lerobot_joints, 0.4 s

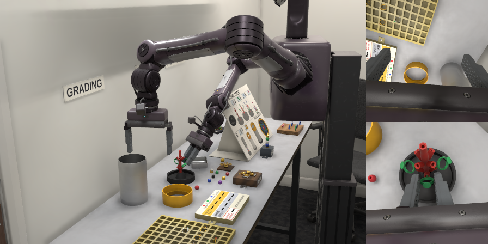R joints 78 47 -117 116 -13 -30 -92, 463 -38 73, 48 47 -74, 70 -71 1, 22. L joints 141 54 -147 95 -76 26 -150, 485 396 273, -1 0 -100, 100 0 -1, 110. Torso joints 822. Base. Camera 134 1566 696, 20 -94 -27, -98 -20 -2
{"right_j1.pos": 77.8, "right_j2.pos": 46.9, "right_j3.pos": -117.4, "right_j4.pos": 115.8, "right_j5.pos": -12.9, "right_j6.pos": -30.4, "right_j7.pos": -91.9, "right_grip.pos": 20, "left_j1.pos": 141.0, "left_j2.pos": 53.7, "left_j3.pos": -147.1, "left_j4.pos": 94.6, "left_j5.pos": -75.6, "left_j6.pos": 26.2, "left_j7.pos": -150.2, "left_grip.pos": 100, "t1.pos": 821.6, "forward.pos": 0.0, "left.pos": 0.0, "turn_left.pos": 0.0}

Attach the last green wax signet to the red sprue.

{"right_j1.pos": 77.7, "right_j2.pos": 46.9, "right_j3.pos": -117.4, "right_j4.pos": 115.8, "right_j5.pos": -12.9, "right_j6.pos": -30.5, "right_j7.pos": -91.9, "right_grip.pos": 25, "left_j1.pos": 141.0, "left_j2.pos": 53.7, "left_j3.pos": -147.1, "left_j4.pos": 94.6, "left_j5.pos": -75.6, "left_j6.pos": 26.2, "left_j7.pos": -150.2, "left_grip.pos": 100, "t1.pos": 821.6, "forward.pos": 0.0, "left.pos": 0.1, "turn_left.pos": 0.0}
